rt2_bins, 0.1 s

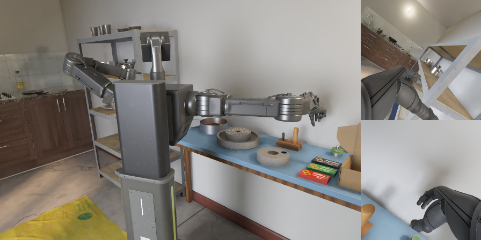R 478 -670 162, 27 -16 -95, 84 -45 31, 33, tips 12 17 105, 20 62 105, 5 62 105, -8 34 56, -18 32 49. L 474 383 423, 99 -4 -15, -5 -100 -6, 81, tips 13 10 103, 18 -89 104, 3 -89 105, -11 -90 102, -24 -88 86. Base. Camera -876 -491 556, 88 37 -28, 37 -93 -5

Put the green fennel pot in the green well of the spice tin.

0 125 113 118 127 126 116 153 128 128 128 128 128 128 128 128 128 128 128 128 128 128 128 128 128 128 128 128 128 0 128 128 128 128 128 128 128 128 128 128 128 128 128 128 128 128 128 128
